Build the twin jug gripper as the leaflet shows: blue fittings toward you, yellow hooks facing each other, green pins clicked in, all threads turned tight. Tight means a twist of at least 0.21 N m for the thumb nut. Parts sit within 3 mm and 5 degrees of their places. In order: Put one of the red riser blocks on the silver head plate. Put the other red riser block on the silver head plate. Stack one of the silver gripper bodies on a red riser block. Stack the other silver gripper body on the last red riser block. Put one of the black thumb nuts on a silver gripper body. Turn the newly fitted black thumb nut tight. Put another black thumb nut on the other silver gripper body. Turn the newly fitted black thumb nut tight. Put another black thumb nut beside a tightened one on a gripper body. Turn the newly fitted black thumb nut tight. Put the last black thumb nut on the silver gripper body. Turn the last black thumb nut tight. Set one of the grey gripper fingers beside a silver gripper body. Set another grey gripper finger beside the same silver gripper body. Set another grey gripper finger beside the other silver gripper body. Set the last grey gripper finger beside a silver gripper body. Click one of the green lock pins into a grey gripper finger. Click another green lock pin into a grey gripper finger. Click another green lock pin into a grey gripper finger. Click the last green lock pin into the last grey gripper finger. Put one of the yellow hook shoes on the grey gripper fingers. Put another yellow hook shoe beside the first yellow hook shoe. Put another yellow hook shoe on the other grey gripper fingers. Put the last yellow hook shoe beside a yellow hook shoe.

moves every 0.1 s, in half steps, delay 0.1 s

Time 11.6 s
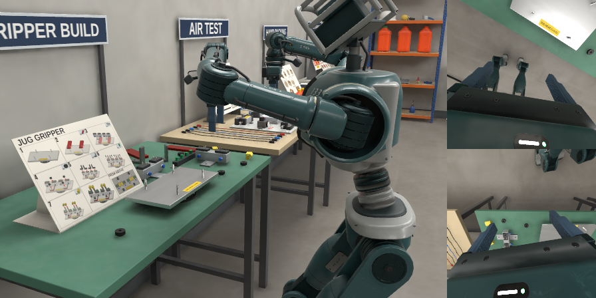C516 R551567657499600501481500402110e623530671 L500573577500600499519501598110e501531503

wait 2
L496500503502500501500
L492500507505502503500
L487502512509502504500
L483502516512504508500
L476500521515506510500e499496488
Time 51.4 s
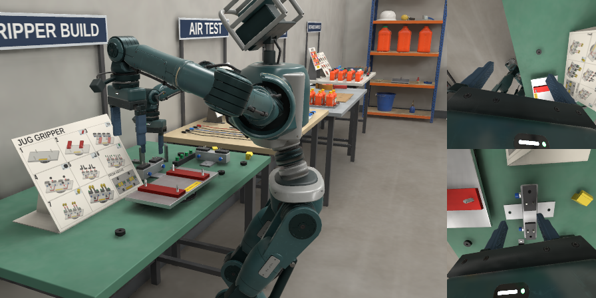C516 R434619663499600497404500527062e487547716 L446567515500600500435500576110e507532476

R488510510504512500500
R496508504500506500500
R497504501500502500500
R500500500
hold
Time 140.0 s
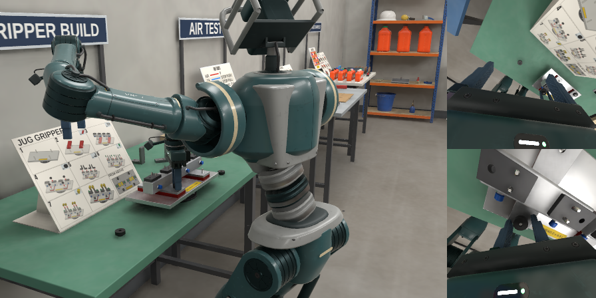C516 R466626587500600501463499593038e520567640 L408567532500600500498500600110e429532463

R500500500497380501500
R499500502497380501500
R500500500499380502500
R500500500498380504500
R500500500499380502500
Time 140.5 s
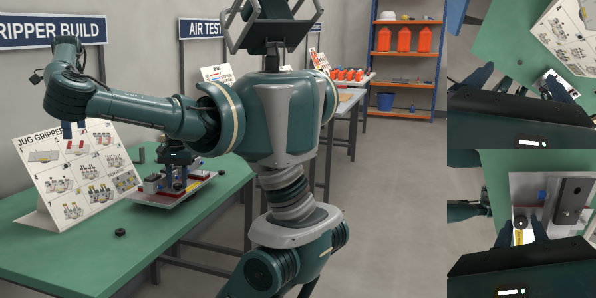C516 R466626587500600500400500508038e520564640 L408567532500600500498500600110e429532463

R500500500499380502500
R501500498499380502500
R500500500499380502500
R500500500499380502500
R500500500499380502500
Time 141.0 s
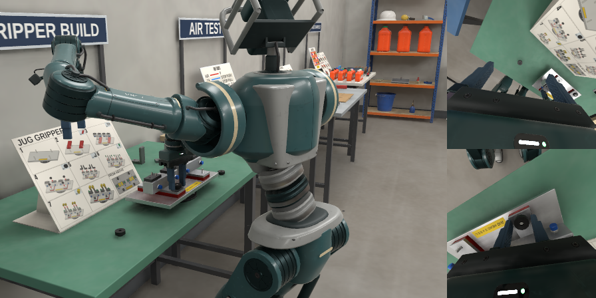C516 R466626587500600500448500415038e519561640 L408567532500600500498500600110e429532463

R500500500499380502500
R500500500499380502500
R500500500499396502462
R500500500500478500500
R500500500501568498500
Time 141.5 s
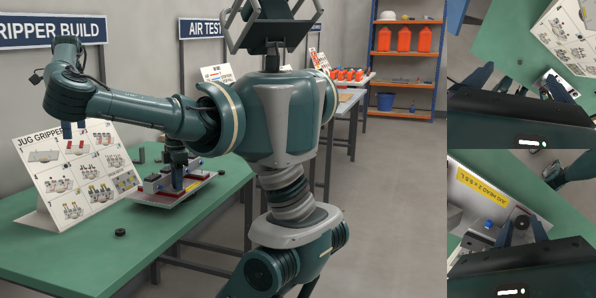C516 R466626587500600500539500408037e519559640 L408567532500600500498500600110e429532463

R497500501501612498500
R497500501501620498500
R497500501501622498500
R497500501501622498500
R498500504501620498500
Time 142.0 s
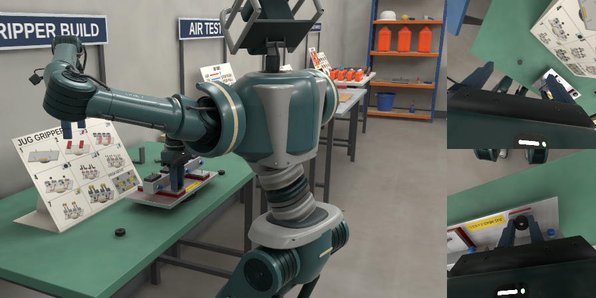C516 R467626587500600500445499416027e519561640 L408567532500600500498500600110e429532463

R498500504502620496500
R498500504502622496500
R498500504502622496500
R498500504502622496500
R498500504502622496500
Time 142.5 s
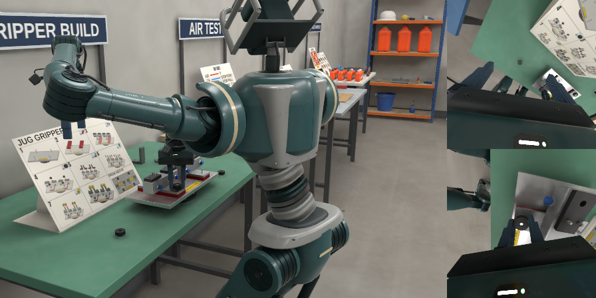C516 R467626587499600499401499511027e520563640 L408567532500600500498500600110e429532463

R498500504502620496500
R498500504502620496500
R498500504500622496500
R498500504500622496500
R498500504500622496500
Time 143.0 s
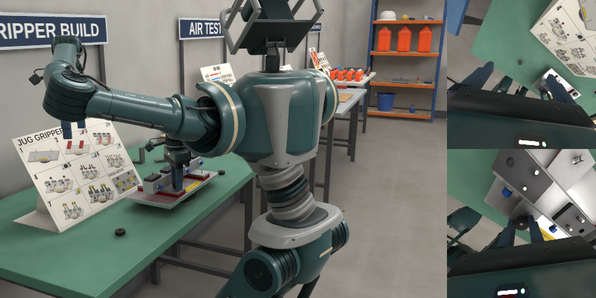C516 R467626587499600500465500594027e520566640 L408567532500600500498500600110e429532463

R498500504501622498500
R498500504501620498500
R498500504502620496500
R498500504502622496500
R498500504502622496500
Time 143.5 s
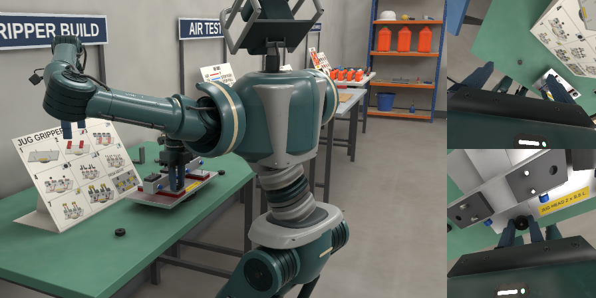C516 R467626587499600500559501581027e521570640 L408567532500600500498500600110e429532463

R498500504502622496500
R498500504502622496500
R498500504502622496500
R498500504502612496500
R498500504502572496500
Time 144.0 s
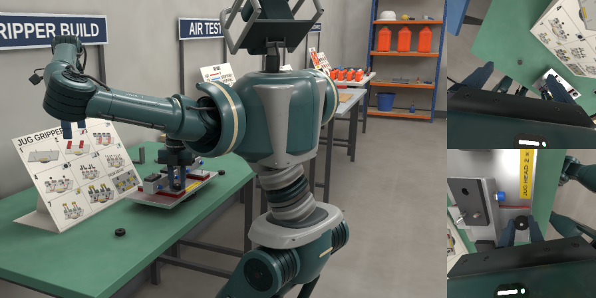C516 R467626587499600500596501473027e522576639 L408567532500600500498500600110e429532463

R498500504501528498500
hold
hold
R498500504500454500511
R498500504500406500500
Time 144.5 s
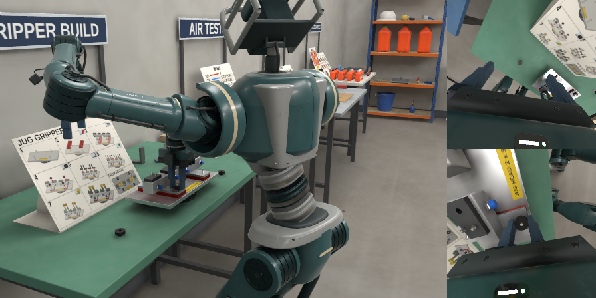C516 R467626587499600500590501456027e522577638 L408567532500600500498500600110e429532463

R499500502500384500500
R501498498499384502500
R500498500499384502500
R500500500499384502500
R500500500499384502500
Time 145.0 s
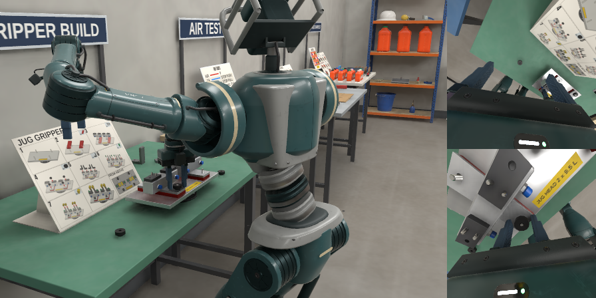C516 R466626587500600500589500546038e521572639 L408567532500600500498500600110e429532463

R501500498499384502500
R500500500499384502500
R500500500499384502500
R500500500499384502500
R500500500499384502500
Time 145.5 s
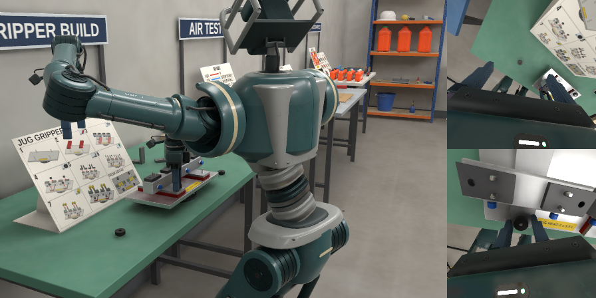C516 R466626587500600500492500600038e520568640 L408567532500600500498500600110e429532463

R500500500497384501500
R500500500497384501500
R500500500499384502500
R500500500499384502500
R500500500499384502500
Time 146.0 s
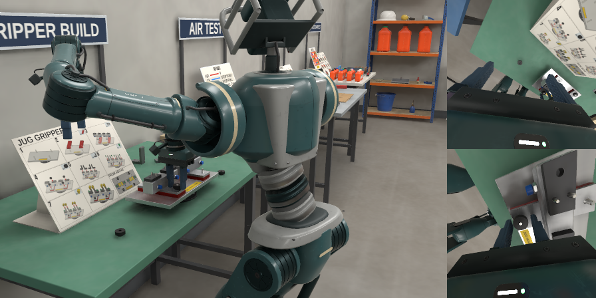C516 R466626587500600500413500550038e520564640 L408567532500600500498500600110e429532463

R500500500499384502500
R501500498499384502500
R501500498499384502500
R500498500499384502500
R500498500499384502500
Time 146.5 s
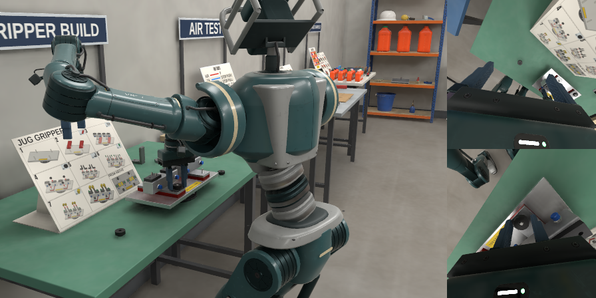C516 R467626587500600500420500439038e519562640 L408567532500600500498500600110e429532463

R500500500497384501500
R500502500497384501500
R498500499499384502500
R500500500499400502462
R500500500500480500500
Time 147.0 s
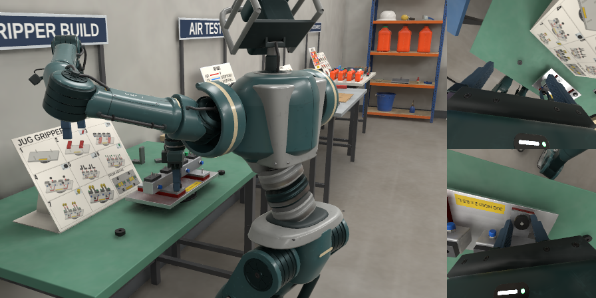C516 R466626587500600500514500401038e519560640 L408567532500600500498500600110e429532463

R499500502500566500500
R499500502503608499500
R499500502501618498500
R499500502501620498500
R499500502501618498500
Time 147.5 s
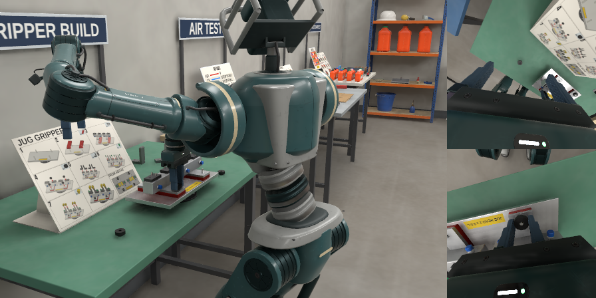C516 R467626587500600500449500414028e519560640 L408567532500600500498500600110e429532463

R499500502501618498500
R499500502501618498500
R499500502502618496500
R499500502502618496500
R498500499501618498500
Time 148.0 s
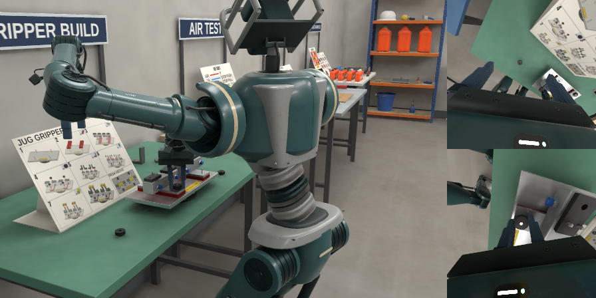C516 R467626587500600500400500504027e520563640 L408567532500600500498500600110e429532463

R498500499501618498500
R497500501501618498500
R497500501501618498500
R497500501501618498500
R497500501501618498500
